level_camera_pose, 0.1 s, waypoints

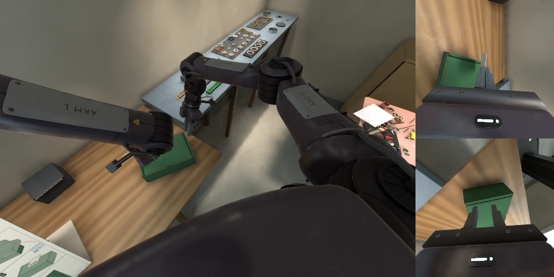R -90 566 430, -21 91 -36, 44 -24 -87, 31. L -267 488 284, -56 75 36, -48 -64 60, 0. Base. Camera 695, 0 82 57, 100 0 0
R477642358479591464544476413031 L433622321444575536452436560000 B500500500

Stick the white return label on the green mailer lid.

L445623327445575536453436561000
